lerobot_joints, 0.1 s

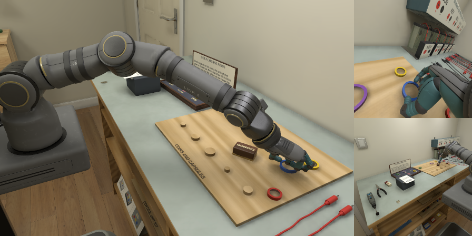R joints 16 69 -45 56 73 31 -3, 620 -375 23, 38 19 -91, 46 -89 0, 24, tips 13 14 91, 14 65 91, 5 37 55. Torso joints 528. Base. Camera 145 -716 456, 37 78 -50, 90 -43 0
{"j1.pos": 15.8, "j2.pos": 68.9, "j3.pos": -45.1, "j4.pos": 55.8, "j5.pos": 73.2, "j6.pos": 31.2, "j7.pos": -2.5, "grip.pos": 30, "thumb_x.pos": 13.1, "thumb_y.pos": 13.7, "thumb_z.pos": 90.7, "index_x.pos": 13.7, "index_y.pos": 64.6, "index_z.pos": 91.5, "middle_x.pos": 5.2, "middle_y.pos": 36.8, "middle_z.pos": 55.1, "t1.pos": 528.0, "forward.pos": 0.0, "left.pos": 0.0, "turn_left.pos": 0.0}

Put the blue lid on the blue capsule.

{"j1.pos": 7.1, "j2.pos": 61.2, "j3.pos": -44.8, "j4.pos": 67.1, "j5.pos": 73.1, "j6.pos": 29.2, "j7.pos": -5.7, "grip.pos": 12, "thumb_x.pos": 13.1, "thumb_y.pos": 17.3, "thumb_z.pos": 89.9, "index_x.pos": 14.3, "index_y.pos": 59.6, "index_z.pos": 90.4, "middle_x.pos": 5.2, "middle_y.pos": 37.6, "middle_z.pos": 54.6, "t1.pos": 528.5, "forward.pos": 0.0, "left.pos": 0.1, "turn_left.pos": 0.0}
